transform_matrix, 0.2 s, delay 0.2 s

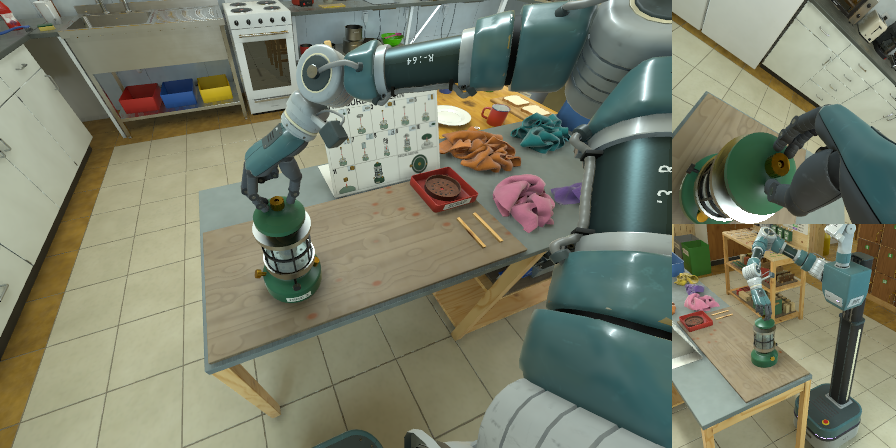R 505 -51 284, 1 1 -100, 9 100 1, 32, tips 15 23 124, 24 70 126, 7 70 125, -10 41 60, -22 40 53. Base. Head -20 48. Camera 127 -30 622, 63 -23 -74, -34 -94 0
matrix: -0.996 0.089 0.012 0.505 0.089 0.996 0.007 -0.051 -0.011 0.008 -1.000 0.284; gripper: 0.032; thumb: 0.015 0.023 0.124; index: 0.024 0.070 0.126; middle: 0.007 0.070 0.125; ring: -0.010 0.041 0.060; little: -0.022 0.040 0.053
base: 0.000 0.000 0.000
head: -0.348 0.836

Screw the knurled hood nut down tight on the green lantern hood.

matrix: -0.750 -0.662 0.009 0.507 -0.662 0.750 0.003 -0.051 -0.009 -0.004 -1.000 0.283; gripper: 0.033; index: 0.024 0.071 0.126; ring: -0.010 0.039 0.064; little: -0.021 0.039 0.059
